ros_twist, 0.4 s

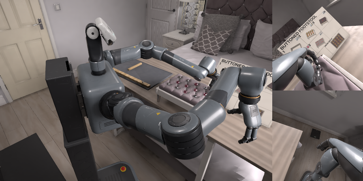R 515 -393 243, 2 45 -89, 0 -89 -45, 96, tips 17 -13 122, 29 102 125, 6 107 124, -18 107 121. L 721 -70 154, 1 1 -100, -100 -8 -1, 7, tips 18 -29 107, 25 -61 109, 6 -45 66, -13 -42 58. Base. Camera -55 -713 767, 31 77 -56, 92 -38 -2

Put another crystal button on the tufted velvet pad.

right_twist: {linear: {x: 0.000, y: 0.000, z: 0.000}, angular: {x: 0.00, y: 0.00, z: 0.00}}
right_gripper: {position: 0.096}
right_thumb: {thumb_x: 0.000, thumb_y: 0.000, thumb_z: 0.000}
right_index: {index_x: 0.000, index_y: 0.000, index_z: 0.000}
right_middle: {middle_x: 0.000, middle_y: 0.000, middle_z: 0.000}
right_ring: {ring_x: 0.000, ring_y: 0.000, ring_z: 0.000}
left_twist: {linear: {x: -0.001, y: -0.001, z: -0.018}, angular: {x: 0.00, y: 0.00, z: 0.00}}
left_gripper: {position: 0.000}
left_thumb: {thumb_x: 0.000, thumb_y: 0.000, thumb_z: 0.000}
left_index: {index_x: 0.000, index_y: 0.000, index_z: 0.000}
left_middle: {middle_x: 0.000, middle_y: 0.000, middle_z: 0.000}
left_ring: {ring_x: 0.000, ring_y: 0.000, ring_z: 0.000}
cmd_vel: {linear: {x: 0.000, y: 0.000}, angular: {z: 0.000}}
